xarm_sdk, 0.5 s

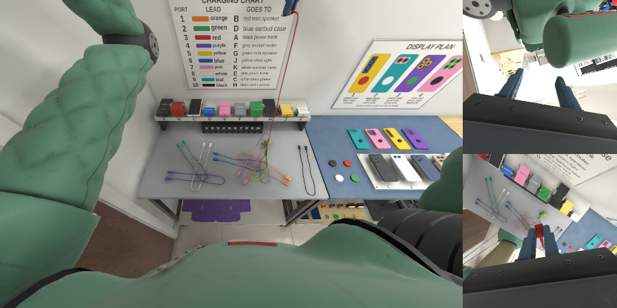R 739 -294 1402, 13 10 -99, 58 -81 0, 15. L 158 144 1671, -81 -25 -54, -5 -88 48, 60. Base. Head -9 54. Camera 136 -16 1549, 57 -9 -82, -16 -99 0
right.set_servo_cartesian([739.2, -293.6, 1401.7, -180.0, -9.4, 35.5])
right.set_gripper_position(116)
left.set_servo_cartesian([158.0, 143.8, 1671.3, 138.2, 43.9, -34.9])
left.set_gripper_position(465)
base.move(0.0, 0.0, 0.0)
head.move(-9.4, 54.3)

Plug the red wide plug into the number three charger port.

right.set_servo_cartesian([738.4, -295.2, 1401.8, -180.0, -9.5, 35.6])
right.set_gripper_position(1)
left.set_servo_cartesian([274.0, 18.4, 1617.6, 126.1, 52.1, -34.1])
base.move(0.0, 0.1, 0.0)
